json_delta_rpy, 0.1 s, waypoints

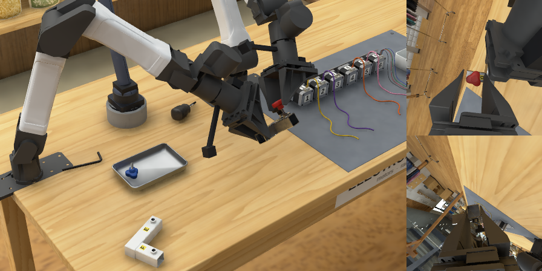R 353 134 95, 41 70 -58, -69 -18 -70, 25. L 343 179 160, 68 -37 -63, -71 -15 -69, 42. Camera 1216 -700 986, -63 49 -60, 60 80 2

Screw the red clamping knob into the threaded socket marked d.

{"right": {"position": {"x": -0.2, "y": 0.1, "z": -0.1}, "rotation": {"roll": -0.3, "pitch": 0.0, "yaw": -0.1}, "grip": 0.21}, "left": {"position": {"x": -1.4, "y": -1.1, "z": -2.8}, "rotation": {"roll": 17.4, "pitch": 5.8, "yaw": -19.2}, "grip": 0.35}}
